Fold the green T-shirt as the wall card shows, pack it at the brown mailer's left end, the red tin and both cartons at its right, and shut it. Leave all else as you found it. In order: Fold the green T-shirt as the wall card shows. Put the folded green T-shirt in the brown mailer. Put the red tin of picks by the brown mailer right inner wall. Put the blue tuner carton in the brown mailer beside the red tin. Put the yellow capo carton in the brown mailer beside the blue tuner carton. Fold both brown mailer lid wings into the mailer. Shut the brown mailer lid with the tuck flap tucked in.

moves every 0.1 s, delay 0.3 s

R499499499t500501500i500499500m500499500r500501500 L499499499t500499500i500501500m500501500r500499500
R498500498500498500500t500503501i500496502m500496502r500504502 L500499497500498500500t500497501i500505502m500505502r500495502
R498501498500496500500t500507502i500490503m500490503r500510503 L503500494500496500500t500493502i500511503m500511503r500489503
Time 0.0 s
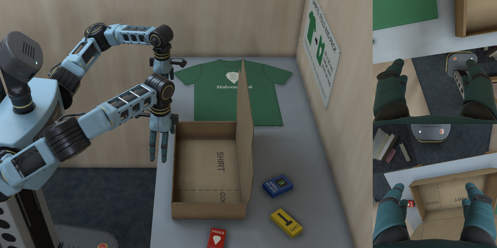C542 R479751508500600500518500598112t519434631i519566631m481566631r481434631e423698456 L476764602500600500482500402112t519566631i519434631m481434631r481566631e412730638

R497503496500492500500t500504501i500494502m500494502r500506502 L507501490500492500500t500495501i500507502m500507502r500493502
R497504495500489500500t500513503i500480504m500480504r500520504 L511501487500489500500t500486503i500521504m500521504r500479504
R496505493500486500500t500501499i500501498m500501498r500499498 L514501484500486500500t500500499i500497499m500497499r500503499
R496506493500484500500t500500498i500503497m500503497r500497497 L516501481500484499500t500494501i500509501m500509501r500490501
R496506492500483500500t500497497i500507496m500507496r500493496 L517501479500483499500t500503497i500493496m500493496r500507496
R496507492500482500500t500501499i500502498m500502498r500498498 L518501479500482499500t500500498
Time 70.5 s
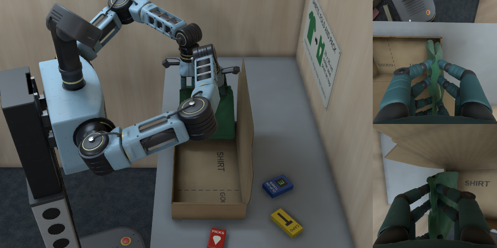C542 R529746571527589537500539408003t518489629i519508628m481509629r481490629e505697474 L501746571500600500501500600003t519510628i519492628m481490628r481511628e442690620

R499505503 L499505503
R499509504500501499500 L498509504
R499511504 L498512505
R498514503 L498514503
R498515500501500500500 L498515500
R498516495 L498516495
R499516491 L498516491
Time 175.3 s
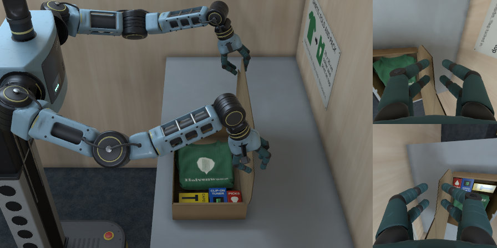C542 R546734468538592508407537503023t519480631i519519630m481519631r481481631e452701449 L546734586538592492593463503020t518520630i519484630m481484630r481516630e451701607

R498510501t500503499i500496499m500495499r500505499 L498509499t500502501i500498501m500497501r500502501
R498507501t500499500i500501500m500501500r500499500 L498507499t500500501i500498501m500498501r500502501
R498504500t500502499i500496499m500496499r500504499 Lt500501501
R498501500t500500501i500501501m500502501r500498501 L498502500i500497501r500503501
L498500500
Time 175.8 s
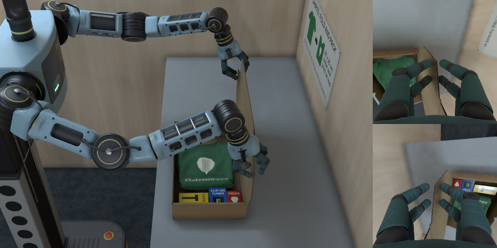C542 R546739468538592508407537503018t519483631i519517630m481516630r481484631e451702449 L546739586538592492593463503013t518516630i519487630m481487629r481513630e451703607

Rt500499501
hold
Rr500499500
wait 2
R497499501 L497499500
hold
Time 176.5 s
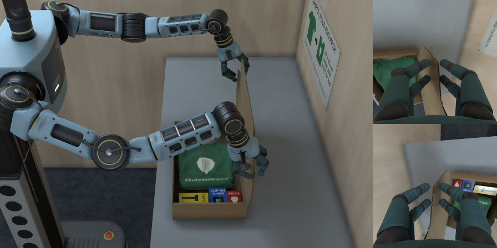C542 R546740469538592508407538503018t519483631i519517631m481517631r481483631e451703449 L546740586538592492593462503018t518517631i519483631m481484631r481517631e451703607

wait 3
Rt500505500i500495500m500495500r500505500 Lt500494500i500505500m500504500r500495500
hold
Rt500505500i500495500m500495500r500505500 Lt500494500i500505500r500495500
Rt500505500i500495500m500495500r500505500 Lt500494500i500505500m500504501r500495500
Rt500505500i500495500m500495500r500505500 Lt500494500i500505500m500504501r500495500
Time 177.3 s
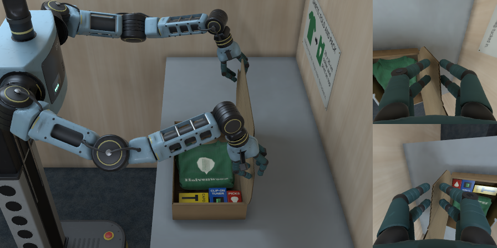C542 R546740469538592508407538503014t519485631i519515631m481515631r481485631e451703449 L545740586538592492593462503014t518515631i519485631m481485631r481515631e451703607

Rt500505500i500494500m500494500r500505500 Lt500496500i500505500m500504500r500495500
Rt500506500i500494500m500500499r500505500 L498499500t500500499i500505500m500506500r500495500
Rt500502499i500497499m500497499r500502499 Li500500499m500506500r500499500
Rt500505497i500492496m500491496r500507496 Lt500494497i500506497m500506497r500494497
Rt500508495i500485492m500484493r500513493 Lt500489496i500511494m500510494r500488494
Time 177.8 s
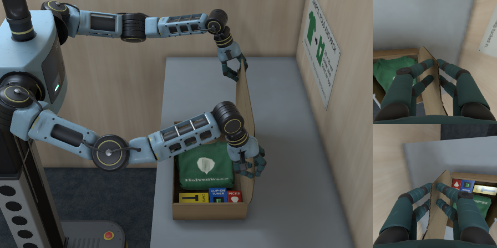C542 R546740469538592508407538503002t519491632i519510632m481510632r481491631e451703449 L545740586538592492593462503002t518508632i519490632m481490631r481509631e451703607

Rt500511495i500483491m500483492r500516492 Lt500486494i500516492m500515491r500483491
Lt500488495
Rt500510495
Li500516493
hold
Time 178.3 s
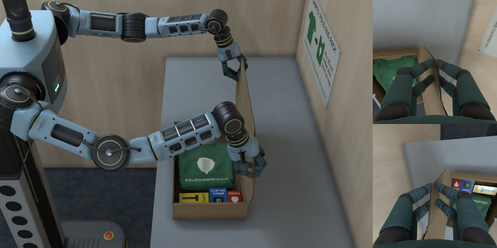C542 R546740469537592508407537503000t519493631i519508631m481508631r481493631e451703449 L545740586538592492593463503000t518507631i519492631m481492631r481508631e451703607

hold
R497498500500503500500 L497499500499497500500
R496498500501505500500 L496499500499494500500
R494498500501509501500 L494499500499491501500
R492498500501512502500 L492499500499488502500
R491499500500515502500 L491499499499486503500
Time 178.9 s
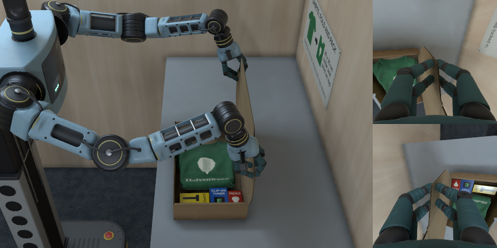C542 R546740469537592507407537504000t519493631i519508631m481508631r481493631e451703449 L545740586537592493593463505000t518507631i519492631m481492631r481507631e451703607

R490499501501516502500 L491500499499485503500
R490499501501516503500 L491500498499484503500
R490498501502515503500 L490499498498484503500
R490498502502515503500 L490499498498484503500i500514493m500516492r500487494
R490499503502516503500i500486493r500513493 L490499498497484503500
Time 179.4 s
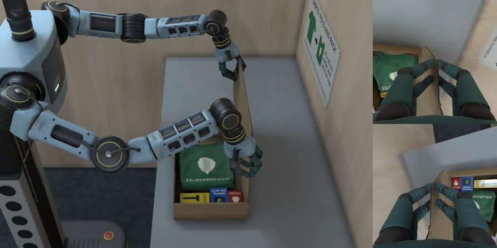C542 R543740469535594501409534524000t519492631i519507631m481508631r481494630e450704448 L542740586535594499591467524000t518507631i519493631m481491631r481506630e450704607

R490499503502516503500 L490500497497484503500
R491499503503516503500e502502509 L491500497497484503500
R490499504503516503500 L491500497497484503500
R490499504504516503500 L491500496496484503500
R490500504504516503500 L490500496495484502500
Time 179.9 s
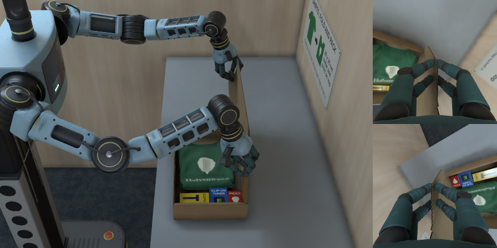C542 R540740470531595497414529542000t519492631i519506631m481509631r481494630e450705449 L539740585531595503585471543000t518507631i519493631m481491631r481506630e450705606

R490500504505516503500e502496501 L490500496495484502500
R490500505505516503500 L489500496494484503500
R490499505506516503500 L490500495494485503500
R490500505507516503500 L490501495493485502500
R490500505507516502500 L490501495493484502500
